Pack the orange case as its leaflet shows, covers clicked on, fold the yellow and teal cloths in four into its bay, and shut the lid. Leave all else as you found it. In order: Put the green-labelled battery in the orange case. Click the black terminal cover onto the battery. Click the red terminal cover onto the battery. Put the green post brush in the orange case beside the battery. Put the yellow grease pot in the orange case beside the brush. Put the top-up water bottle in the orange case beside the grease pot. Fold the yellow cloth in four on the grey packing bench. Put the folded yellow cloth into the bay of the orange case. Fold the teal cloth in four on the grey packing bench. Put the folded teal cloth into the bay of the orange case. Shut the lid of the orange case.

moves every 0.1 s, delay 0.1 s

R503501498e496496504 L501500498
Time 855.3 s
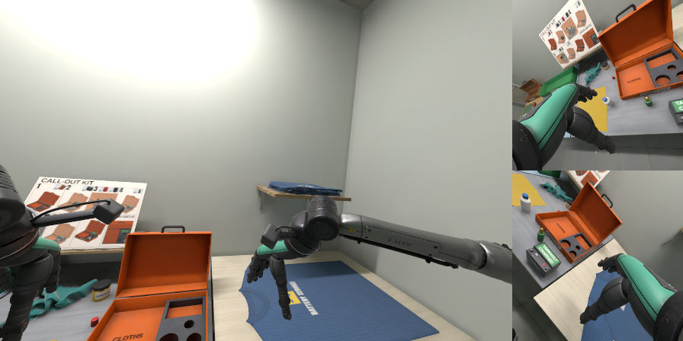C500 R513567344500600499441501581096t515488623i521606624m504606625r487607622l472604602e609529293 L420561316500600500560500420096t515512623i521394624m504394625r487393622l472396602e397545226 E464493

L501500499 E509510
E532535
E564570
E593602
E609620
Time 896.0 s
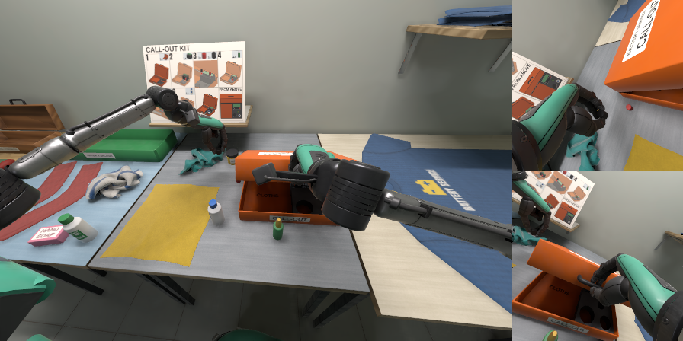C541 R520573327488591539515463591006t515537624i523557625m507558626r490543556l478542551e603557260 L462582372500600501425500434006t514465624i524440626m506449624r489457556l478458551e394546293 E516533

hold
hold
hold
R500491507498499500500 Lm500501500
R501482515496499500500
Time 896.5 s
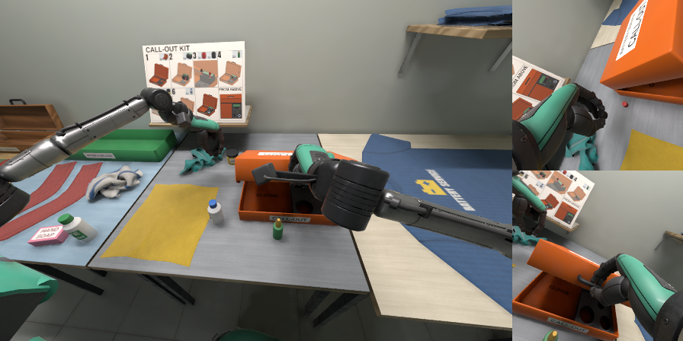C541 R520573327488591539515463592005t515537624i523557625m507558626r490543556l478542551e603557260 L461583371500600500423500436006t514466624i524441626m506449624r489457556l478458551e392545290 E516533

R502475522496499500500
R502473526
R503471531499500500500
R503472536499500501500e489483514 Lt503491497
R503473541499500501500e487482515
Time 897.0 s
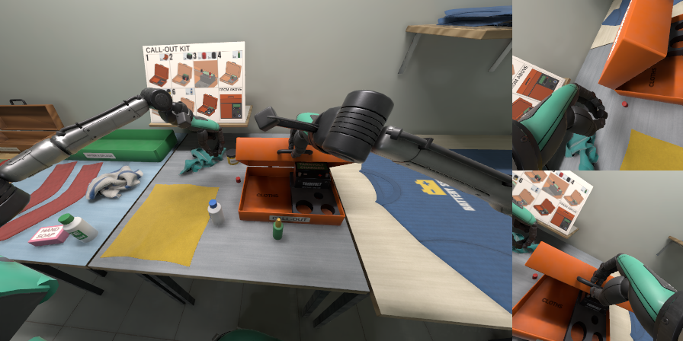C541 R521560339487593534514468594005t515537624i523557625m507558625r490543556l478542551e599551265 L461583371500600500423500436006t514465624i524440626m507449624r489457556l478458551e392545291 E516533

R504475545499500500500e484483516
R504479548499500500500e481486516
R504483550e478487516
R504487550500500500500e476488515
R504491550500500500500e474488515
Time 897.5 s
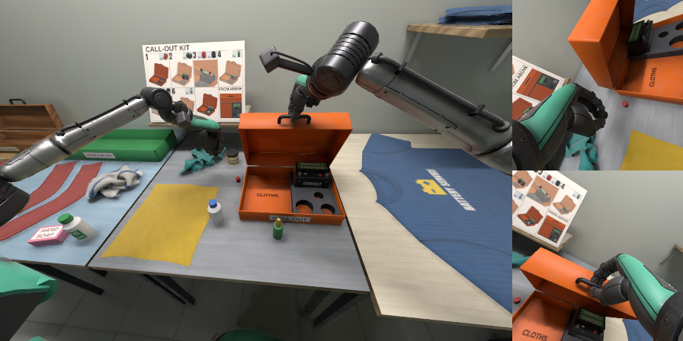C541 R523549362486594531514471595005t515537624i523558625m507558625r490543556l478542551e591543273 L461582371500600500424500436006t515465624i525440626m507449624r489457556l478458551e392545290 E516533

R504496549500500500500e473488514
R504500547500500500500
R504502542500500500500
R503504538
R503505532500500500500
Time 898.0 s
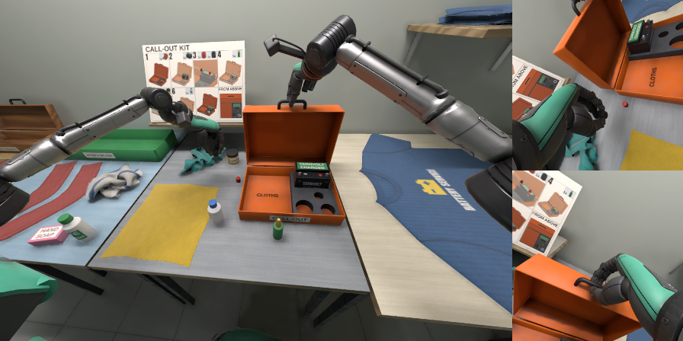C541 R525549386486595529513473595005t516537624i523558625m507558626r490543556l478542551e576537280 L461583371500600500423500436006t515465624i525440626m507449624r489457556l478458551e392545290 E516533

R502505526
R501503515
L500499499
hold
R500498499
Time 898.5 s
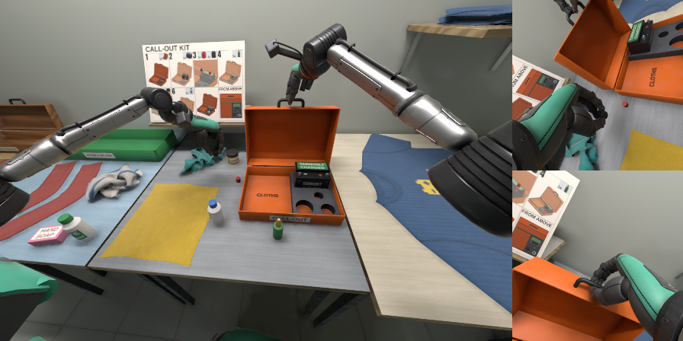C541 R526551395486595528513473596005t516537624i523558625m507558626r490543556l478542551e565534283 L461582371500600500423500436006t515465624i525440626m507449624r489457556l478458551e392545290 E516533

hold
R500499499t500505498i500498499m499496498
Rt500501500i500501500m500499500
Rt500499500m500501500
Rt500498500i500502500m500502500
Rt500498500i500502500m500502499
Rt500497500i500503500m500502499
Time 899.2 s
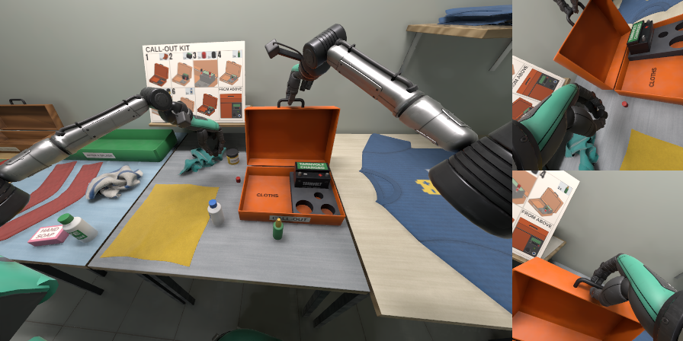C541 R526551395486595529513473595009t515536624i523560625m507560626r490543556l478542551e565535283 L461582371500600500423500436006t515465624i525440626m507449624r489457556l478458551e392545290 E516533

Rt500493500i500506500m500507499r500498503l500499503
Rt500493500m500507499r500497504
Ri500503500m500505500r500498506l501498506
Rm500501500l500499503
Rm500499500l500500503 Lt504491497i498509497
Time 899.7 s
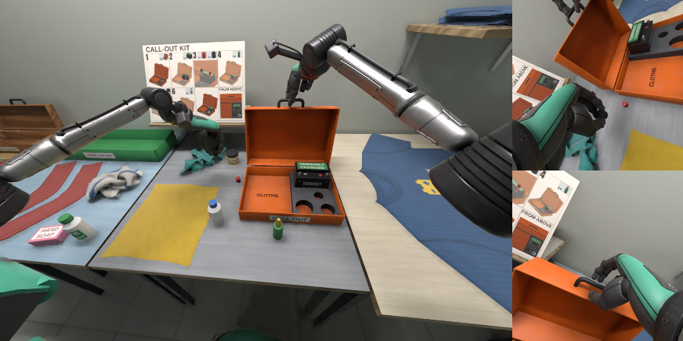C541 R526551395486595529513473595024t515528624i523566625m507568625r490540561l478540555e566535283 L461582371500600500423500436006t515465624i525440626m507449624r489457556l478458551e392545290 E516533

R501499500r500500502l500500502 L501500500
R504491495r500500502 L510500498500504499500e504498505
R510478486r500500502 L525501495499510499500t502492498i498508498
R519478475498498499500r500500502l500500501 L538501493499515499500t502493498i498507498m500499500
R530494466496497498500r500500502 L543502492499517499500r500501500l501500501
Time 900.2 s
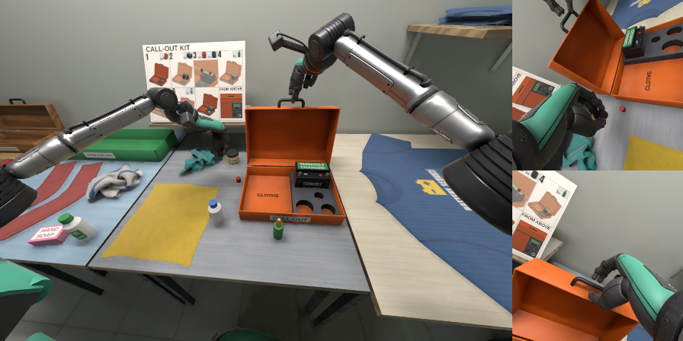C541 R528548393486595529513473595024t515528624i523566625m507567625r490540564l478540558e569534282 L466583370501600500420501440006t516466624i525440626m506449624r489457556l478458551e394545292 E516533

R538511462495496497500e552514480 L544502493499517499500r500501501
R540517460495495497500 L544502493499517498500
R539517459494495497500l501499501 L544502493499517498500
R538517458494495497500 L543502492499517498500
R539516458494495497500 L543502492500516498500
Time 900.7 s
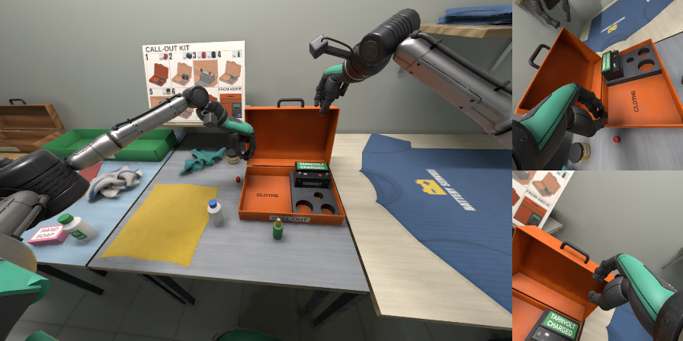C541 R547551372489597521505480598024t515528624i523566625m507567625r490540566l478539559e592540272 L490584366503600497405501470007t516466624i524440626m506448624r490458557l478458552e406550302 E516533

R540517459494495497500 L543502492500516498500e533502517
R540517459494495497500 L543502493500517499500t501494498
R539517459494495497500e532505461 L543502493499517499500
R539517459495495497500e530503459 L543503492499517499500t501492498i498508497
R539516459495495497500 L543502492499517498500t501491498m500501500r500500499l500500499
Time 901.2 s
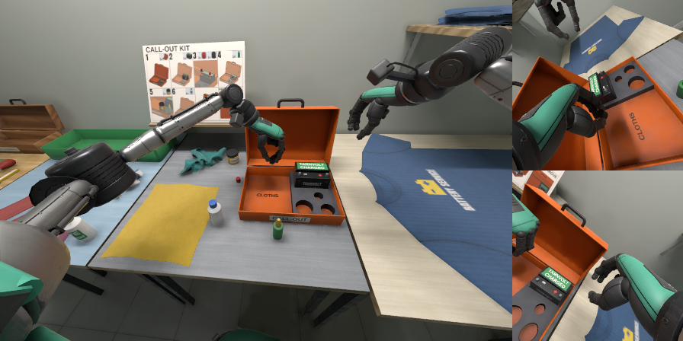C541 R567560351493599512496488599024t515528624i523566625m507567625r490540566l479539560e610546255 L512586362504600495400504498007t516466624i524440626m506449624r490458557l478458552e424551310 E516533

R539518458494495496500 L543503492499516498500t502490497
R539516459494495496500 L543502493500516498500r500499499
R539516459494495497500 L534508494500513499500
R539516459494495497500 L520515496500508499500i499509497
R531513467 L507516499
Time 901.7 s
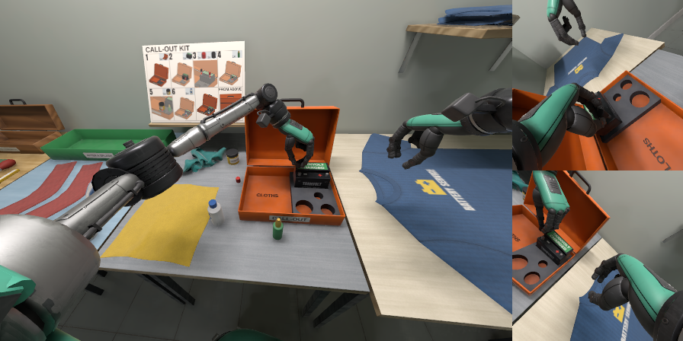C541 R586568330498600503487497599024t515528624i523566625m507567625r490540566l479539560e622546233 L531588359504600492403506525006t515465624i523440626m506449624r490457556l478458551e447551314 E516533

R515507483497498499500 L501509500
hold
L499500501500500500500
hold
hold
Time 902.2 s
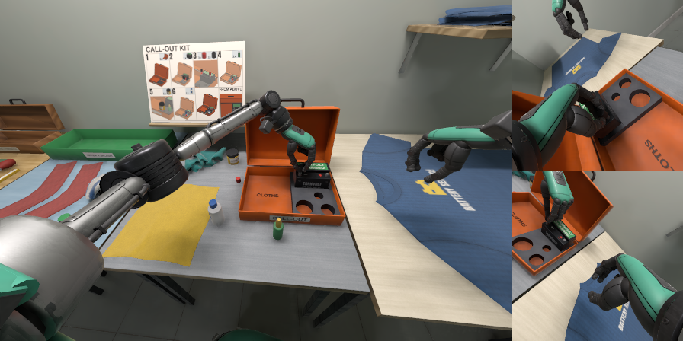C541 R592571324500600500485500599024t515528624i523566625m507567625r490540566l479539560e624545223 L532592359504600492404506526006t515465624i524440626m506449624r490457556l478458551e450553313 E516533

L501502500
R500499499 L501506500
L500508501
L500507500
L500504500
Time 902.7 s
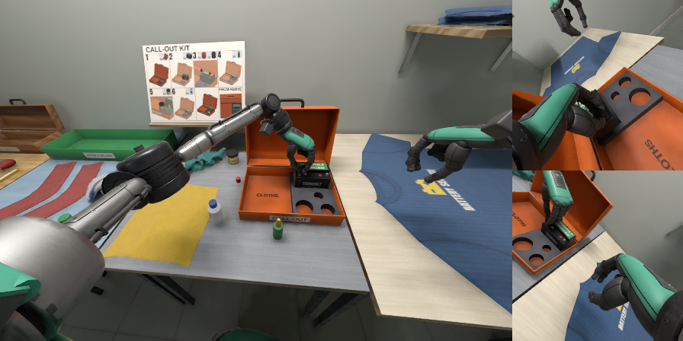C541 R592571324500600500485500599024t515528624i523566625m507567625r490540566l479539560e624545223 L532594359504600492404506526006t515465624i524440626m506449624r490457556l478458551e450554313 E516533

hold
hold
hold
hold
hold
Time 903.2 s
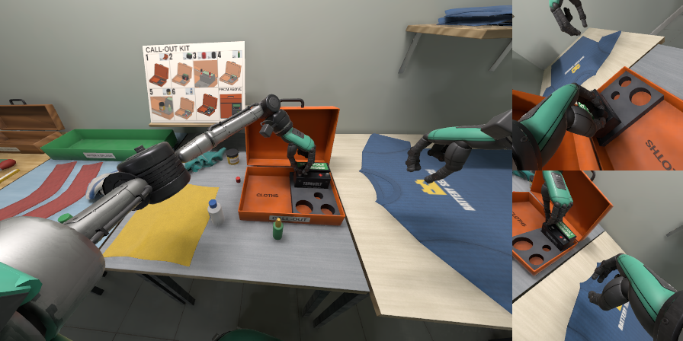C541 R592571324500600500485500599024t515528624i523566625m507567625r490540566l479539560e624545223 L533595359505600492404507526006t515465624i524440626m506449624r490457556l478458551e451554313 E516533

hold
hold
hold
L499501500
L500500501
L501500501
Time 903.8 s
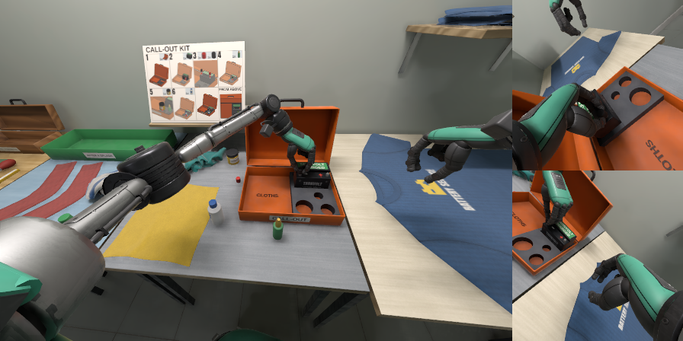C541 R592571324500600500485500599024t515528624i523566625m507567625r490540566l479539560e624545223 L533595359505600492404507526006t515465624i524440626m506449624r490457556l478458551e451554313 E516533

Lt501492498
L500500501t501495499i498508498m500498501
L499500501
L498501500t501493499r500501500l500500501
L498501499t501494498m500499500
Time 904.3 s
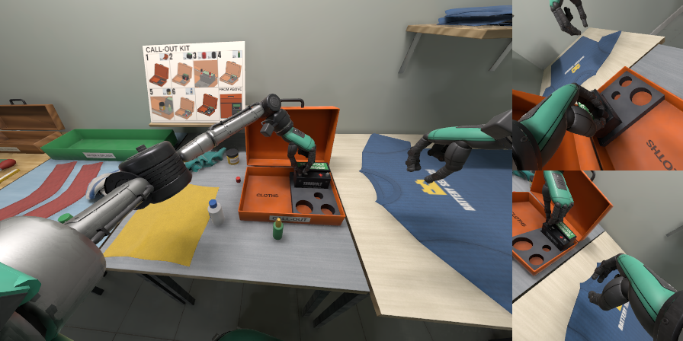C541 R592571324500600500485500599024t515528624i523566625m507567625r490540566l479539560e624545223 L533594360504600492404506526007t515466624i524440626m506449624r490457556l478458551e452554313 E516533

Lt501493498
L500501499t502492498m500501500l501500500
Lt502491498i498509497m500501500r500499500
L501501499r500499499
L500501500l500500499
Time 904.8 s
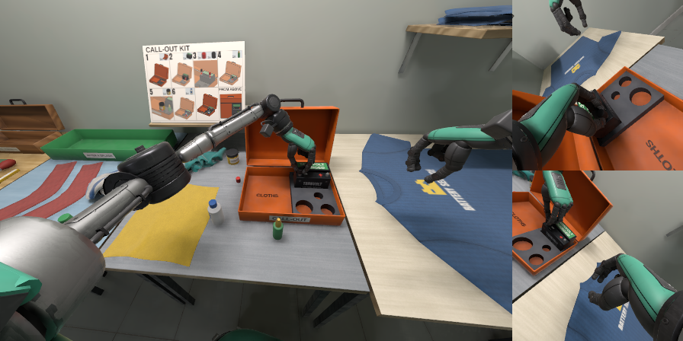C541 R592571324500600500485500599024t515528624i523566625m507567625r490540566l479539560e624545223 L533595359505600492404506526006t515465624i524440626m506449624r490458557l478458552e451554313 E516533

hold
L499501501
L500502501
hold
hold
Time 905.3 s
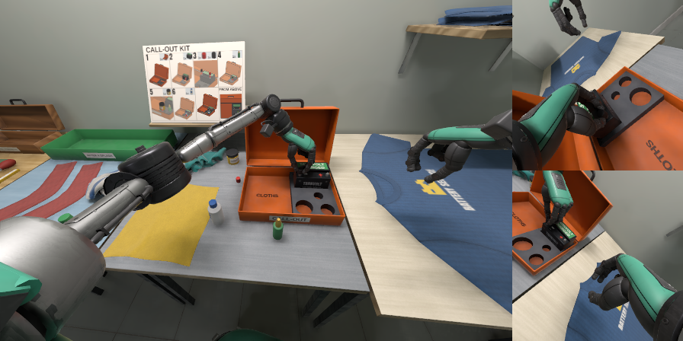C541 R592571324500600500485500599024t515528624i523566625m507567625r490540566l479539560e624545223 L533595359505600492404506526006t515465624i523440626m506449624r490457556l478458551e451554313 E516533

hold
hold
Lt501491497i499509497m501498500
hold
hold
L499501500m501498500
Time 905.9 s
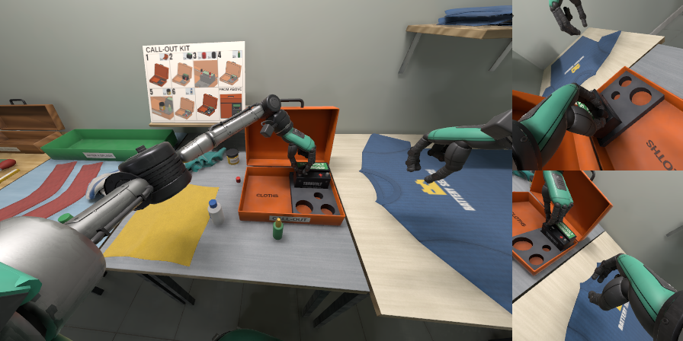C541 R592571324500600500485500599024t515528624i523566625m507567625r490540566l479539560e624545223 L533595359505600492404506526006t515465624i524440626m507449623r490457556l478458551e451554313 E516533

hold
Lm500498500
Lm500498500
hold
hold
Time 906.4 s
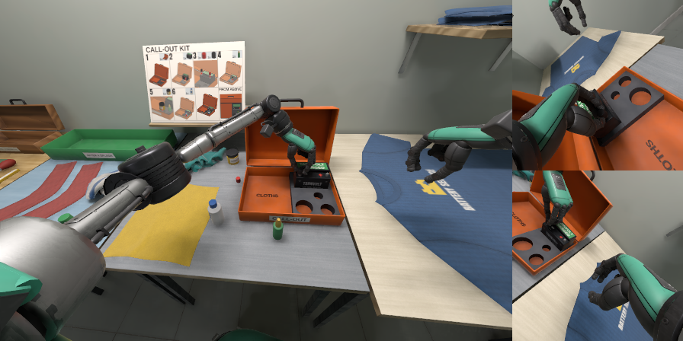C541 R592571324500600500485500599024t515528624i523566625m507567625r490540566l479539560e624545223 L533595359504600492404506526006t515464624i524439626m507447622r490457556l478458551e451554313 E516533

hold
hold
Lt501496499i499505499
Lt501500500i500500501m500501500
Lt500501500i500499500m500499500
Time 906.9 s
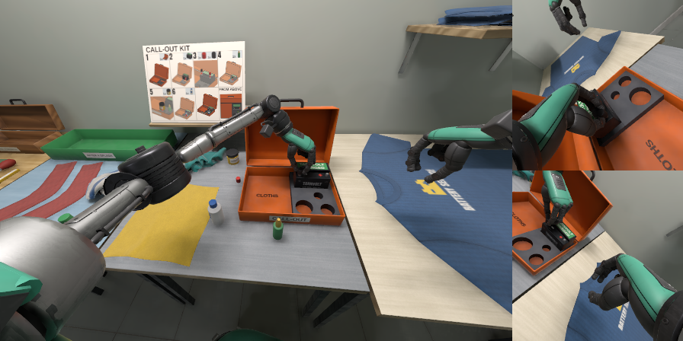C541 R592571324500600500485500599024t515528624i523566625m507567625r490540566l479539560e624545223 L533595359504600492404506526007t515465624i524439627m507447622r490457556l478458551e451554313 E516533

Lt500502500i500499499m500498500
Lt499502500i500498499m500497500
Lt499503500i500497500m500496501
Lt499507500i499496500m500491502r500502504l501501503
Lt500507500i499498499m500489502r500501504l500501503
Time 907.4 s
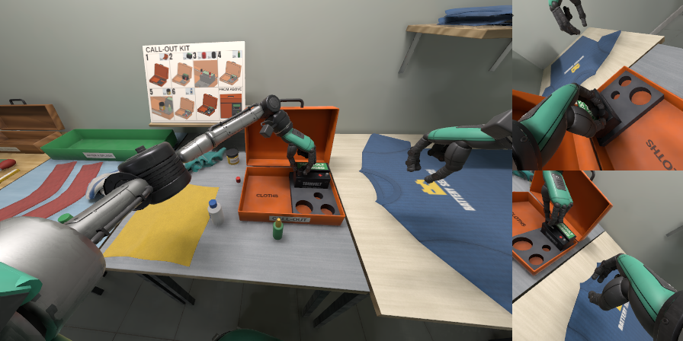C541 R592571324500600500485500599024t515528624i523566625m507567625r490540566l479539560e624545223 L533595359504600492404506526013t515467624i525435626m507444622r490457556l478458551e451554313 E516533

Lm500488503r500502507l501502506
Lt500501500m499490503r500500504l500501504
L500499500t500499500m499492503r500500504l500500503
L500497500i500501500r500500502l500500502
L501494499502500502500m499496502r500500502
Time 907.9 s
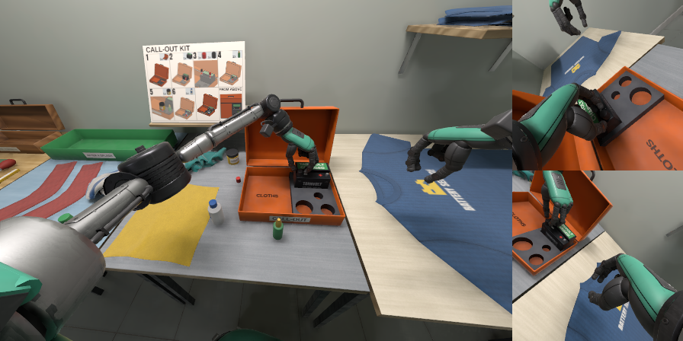C541 R592571324500600500485500599024t515528624i523566625m507567625r490540566l479539560e624545223 L533595360505600492404506526025t515473624i524434625m506431625r490459563l478460557e451554313 E516533

L501491498507500504500e493491503
L506491496508500504500m500504499r500501501l501500501
L514495491m501506499r500501501
L516501490
L510505494r500500501l500501501
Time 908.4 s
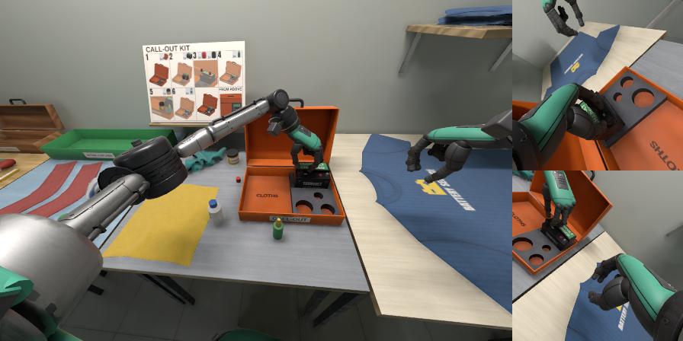C541 R592570324500600500485500599024t515528624i523566625m507567625r490540566l479539560e624545223 L536592357500600500403500526023t515472624i524435625m506433626r490460565l479460559e450551314 E516533

L503509499
L500512500
L499516500
L500519501t500498501
R501502502500500500500 L500519501
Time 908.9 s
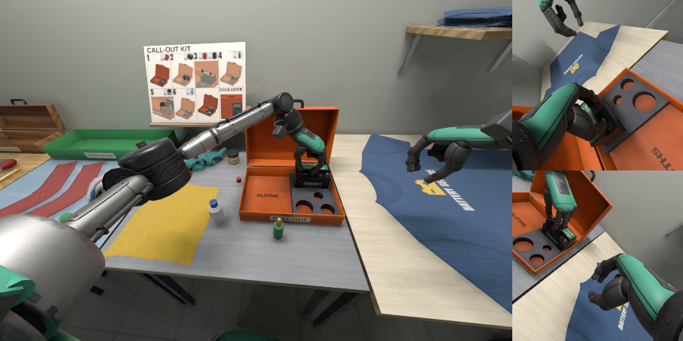C541 R592570324500600500485500599024t515528624i523566625m507567625r490540566l479539560e625545224 L538593357500600501403500526023t515473624i524435625m506434626r490460566l478461560e452552314 E516533

L500519501
R501501503 L499516501
L499509501
L499503501t501499501
L500499501
